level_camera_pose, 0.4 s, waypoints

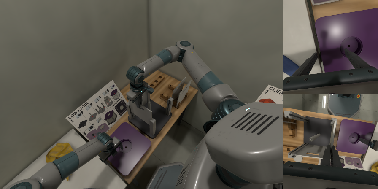R -52 708 470, 0 100 0, -64 0 -77, 5. L -222 923 232, 0 100 0, 64 0 77, 109. Base. Camera 1018, -4 79 62, 100 5 0
R487677368500600500436500423005 L445731308500600500564500577109 B500500500

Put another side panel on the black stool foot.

R487701368500600500436500423000
